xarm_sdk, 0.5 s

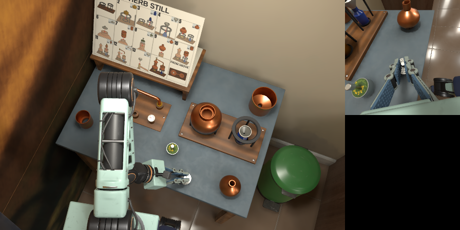R 281 -159 42, 19 -69 -70, -96 -27 1, 11. Base. Camera -2 -159 1416, 36 6 -93, 16 -99 0
arm.set_servo_cartesian([281.1, -158.9, 42.1, 179.6, -45.6, -74.0])
arm.set_gripper_position(66)
base.move(0.0, 0.0, 0.0)

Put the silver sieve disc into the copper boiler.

arm.set_servo_cartesian([348.2, -166.9, 124.8, 179.6, -45.4, -64.2])
arm.set_gripper_position(0)
